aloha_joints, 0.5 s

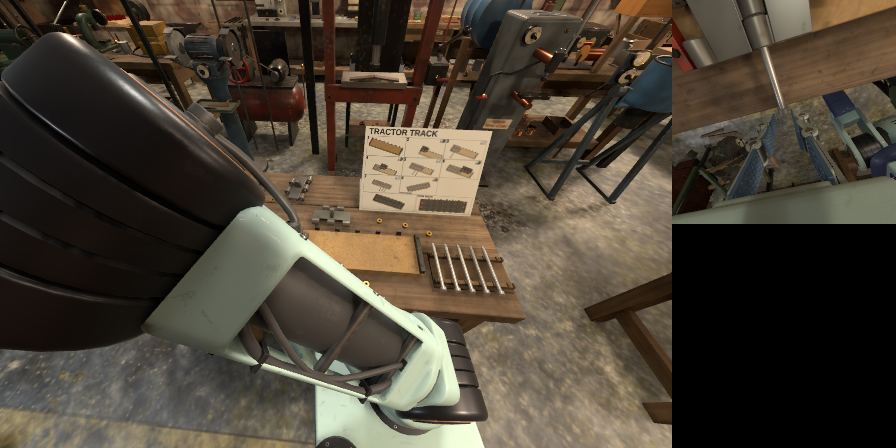R joints -84 34 -47 120 43 53 19, 264 302 52, -19 3 -98, -16 -99 0, 27. Torso joints 359. Base. Camera -5 129 641, 64 -5 -77, -8 -100 0
[-1.474, 0.594, -0.820, 2.092, 0.749, 0.917, 0.324, 0.19, 0.359, 0.000, 0.000, 0.000]

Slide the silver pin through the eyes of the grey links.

[-1.413, 0.643, -0.796, 1.994, 0.742, 0.970, 0.331, 0.19, 0.359, 0.000, 0.000, 0.000]
